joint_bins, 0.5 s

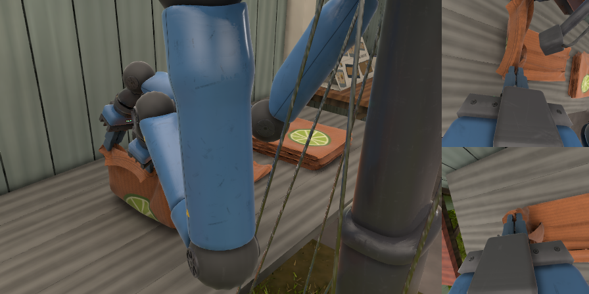R joints -30 22 89 -5 -82 31, 600 55 190, 46 16 -87, 0 -98 -18, 7. L joints -21 -17 134 5 -80 28, 412 68 203, 53 -29 -80, 0 -94 34, 6. Torso joints 766. Base. Camera -299 577 652, 62 -66 -42, -72 -69 0

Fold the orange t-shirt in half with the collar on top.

153 123 162 151 100 109 16 101 151 136 124 102 159 17 128 128 128 128
